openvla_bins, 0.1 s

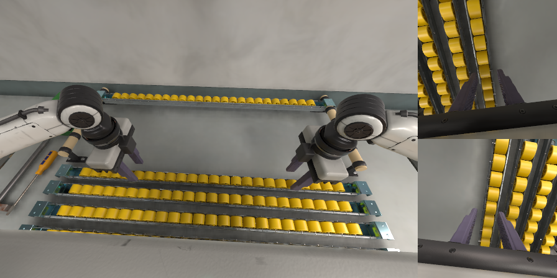R 252 115 486, 0 59 81, -6 81 -59, 47. L -226 93 502, 0 58 82, 6 -82 58, 46. Base. Head 3 54. Camera 523, 0 -58 -82

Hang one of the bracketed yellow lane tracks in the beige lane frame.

128 128 128 128 128 128 93 128 128 128 128 128 128 91 127 128 128 128 128
